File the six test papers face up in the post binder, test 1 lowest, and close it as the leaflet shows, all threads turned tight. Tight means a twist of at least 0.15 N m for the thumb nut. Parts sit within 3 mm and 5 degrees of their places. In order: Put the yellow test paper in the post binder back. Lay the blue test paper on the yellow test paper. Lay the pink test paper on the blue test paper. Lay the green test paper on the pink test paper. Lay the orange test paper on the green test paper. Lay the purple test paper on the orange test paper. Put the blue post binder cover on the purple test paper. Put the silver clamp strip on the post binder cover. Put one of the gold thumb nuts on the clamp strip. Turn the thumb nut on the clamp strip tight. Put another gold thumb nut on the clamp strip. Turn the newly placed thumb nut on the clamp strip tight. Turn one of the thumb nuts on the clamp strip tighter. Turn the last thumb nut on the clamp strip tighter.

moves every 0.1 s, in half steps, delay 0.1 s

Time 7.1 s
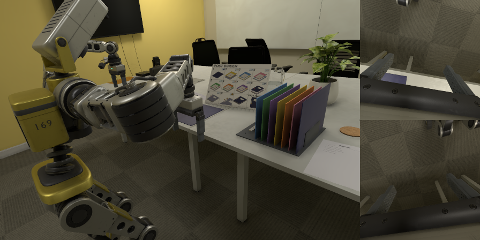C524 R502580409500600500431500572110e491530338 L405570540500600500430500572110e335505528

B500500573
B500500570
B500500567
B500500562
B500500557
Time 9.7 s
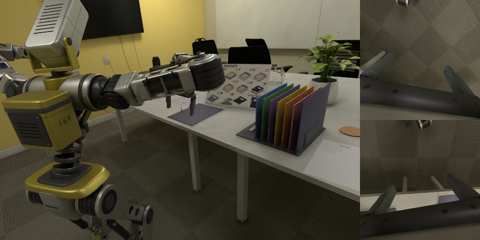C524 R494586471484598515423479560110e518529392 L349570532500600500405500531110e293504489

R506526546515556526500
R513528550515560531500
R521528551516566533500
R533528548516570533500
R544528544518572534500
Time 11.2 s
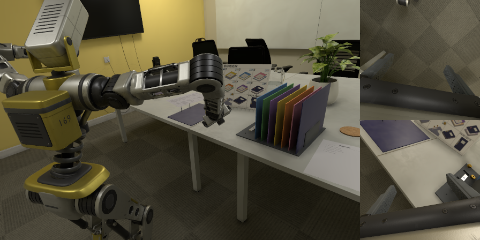C524 R544607484525550583591458498110e517529389 L349570532500600500405500531110e292505489

R589496424536552514500
R579492421534548511500
R569488419534542507500
R558482419533536504500
R550480422532530501500
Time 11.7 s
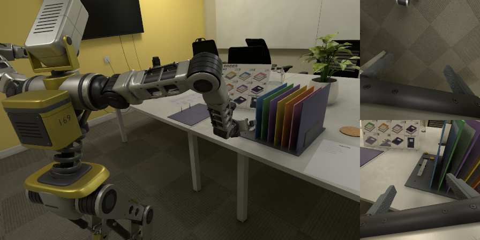C524 R566605462557527577582478447110e516528387 L349570532500600500405500531110e293504489

R540478426530524500500
R532476433527520499500
R524476441523516497500
R518478449521512496500
R512482457517510497500
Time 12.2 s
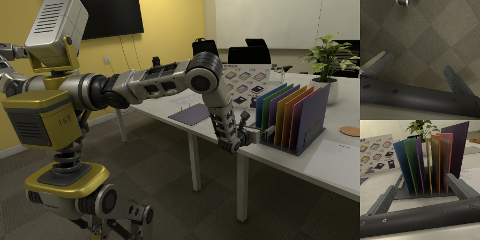C524 R575599443572508569570494428110e516528386 L349570532500600500405500531110e293504489

R510486467512508497500
R506488476510504498500
R503494488
R502498496
hold
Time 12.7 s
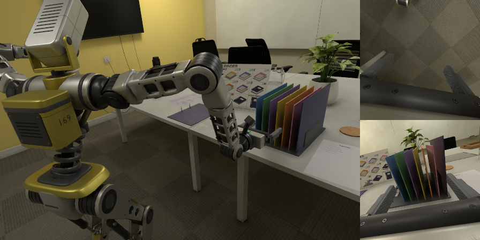C524 R577596437575500566566500425110e516528386 L349570532500600500405500531110e293504489

hold
R510520513500502500460
R521540527500502500460
R527554538500500500460
R532560541500500500460
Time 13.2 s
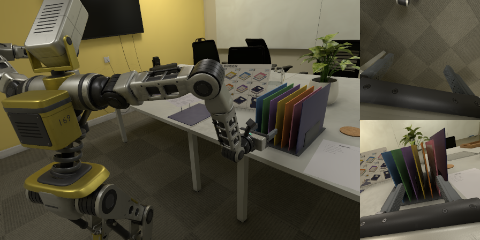C524 R581603442575500566566500425056e519536390 L350570532500600500405500531110e293504489

R536552542500500500468
R536538542
R534522537
R531510529
R519504515
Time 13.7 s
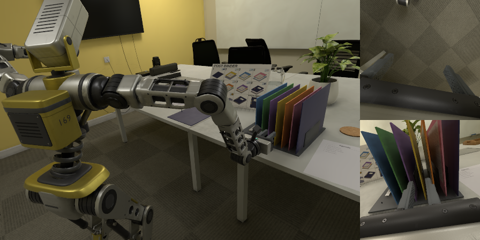C524 R591612452575500566566500425024e521549397 L349570532500600500405500531110e293504489

hold
hold
hold
R512500512
R525500522
R530500526
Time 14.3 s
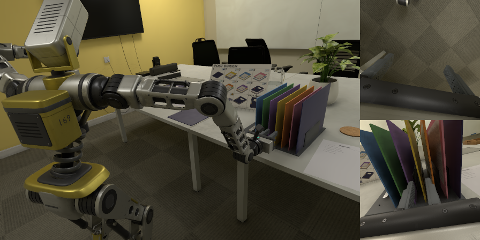C524 R593612454575500566566500425024e521551399 L349570532500600500405500531110e293504489

R530500526
R526500525502500501500
R523500521
R515498511
hold
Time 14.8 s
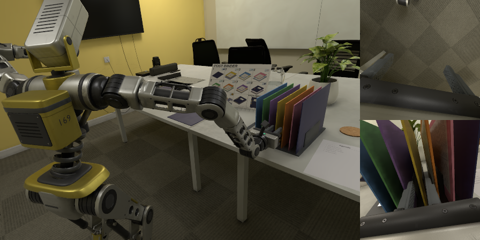C524 R601612461575500566566501425024e522555402 L349570532500600500405500531110e293504489

R500500500
R500500500500500500476
hold
hold
hold
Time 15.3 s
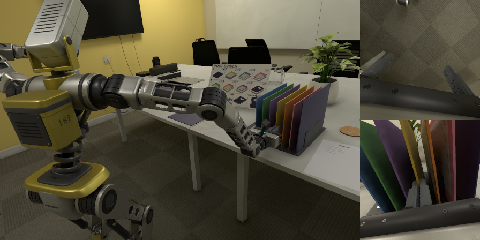C524 R601612461575500566566501425003e522555402 L349570532500600500405500531110e293504489

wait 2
R498466499
R497432497
R493408492
R487402490
R486398487
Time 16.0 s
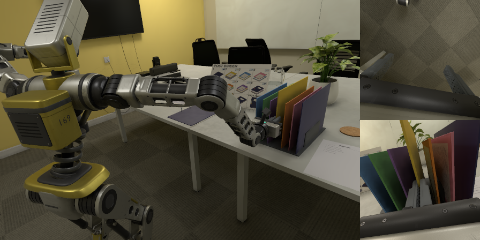C524 R599595460575501566566501425003e520541393 L350570532500600500405500531110e293504489

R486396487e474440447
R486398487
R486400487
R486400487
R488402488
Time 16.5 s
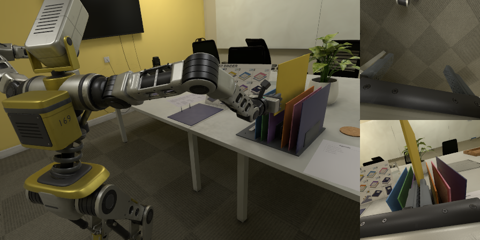C524 R595567456575501566566501425003e511524379 L350570532500600500405500531110e293504489

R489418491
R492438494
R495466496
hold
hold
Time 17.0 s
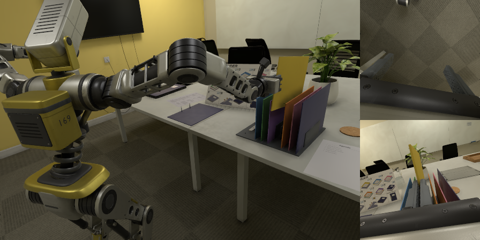C524 R593553454575500566566501425000e506518375 L349570532500600500405500531110e293504489

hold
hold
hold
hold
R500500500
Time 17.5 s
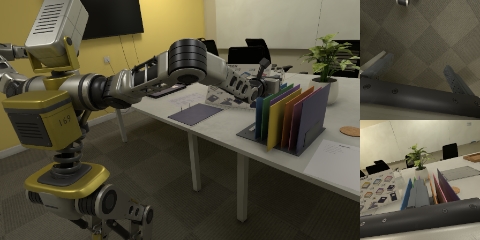C524 R593554454575500566566501425000e506518375 L349570532500600500405500531110e293504489

hold
R493510492500500500524
R475530478
R458548466
R451560458
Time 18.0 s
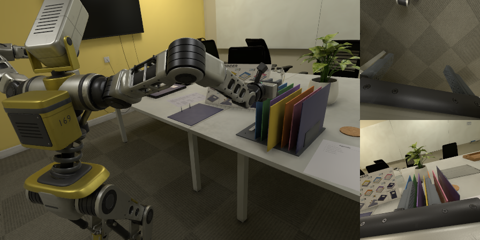C524 R588560450575500566566501425024e504517373 L349570532500600500405500531110e293504489

R454572460
R462582468
R472586479
R485588489
R495590496
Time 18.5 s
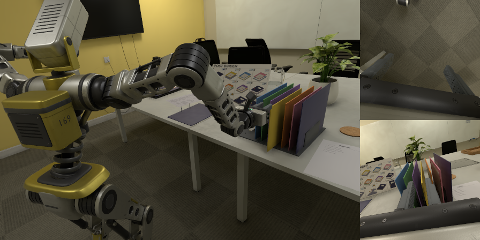C524 R579582442575500566566501425024e508523376 L349570532500600500405500531110e293504489

R500590500
R503588503
R503590503
R503584503
R504570502
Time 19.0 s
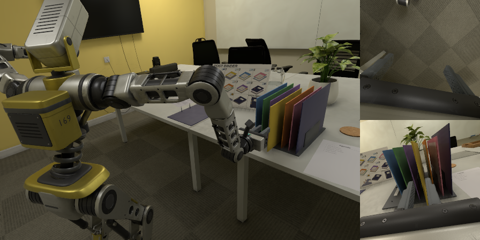C524 R579606443575499566566501425024e518539388 L350570532500600500405500531110e292504489

R502548501
hold
R500504500
hold
hold
R518500514
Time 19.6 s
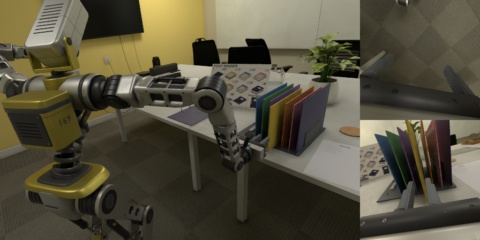C524 R580612443575500566566501425024e520544393 L349570532500600500405500531110e293504489

R535498529
R541500536
R541500536
R540500533
R535500529
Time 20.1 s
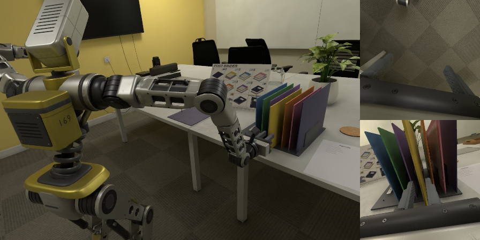C524 R589612451575500566566501425024e521549397 L349570532500600500405500531110e293504489

R521500516
R505500504
hold
R500498500498500499476
hold
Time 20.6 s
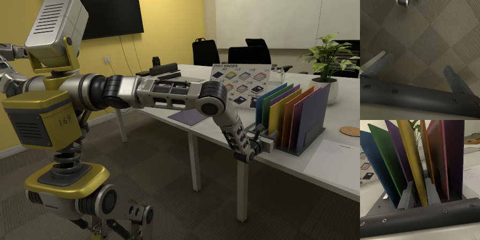C524 R593612454575500566566501425022e521550398 L349570532500600500405500531110e293504489

hold
hold
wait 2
R500480500
R500458500
R500450500
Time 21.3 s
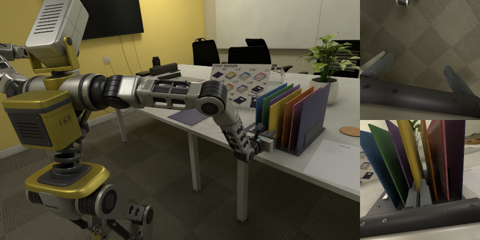C524 R593610454575501566566500425004e521546395 L350570532500600500405500531110e293504489

R500456500503500499500
R500474500
hold
hold
hold
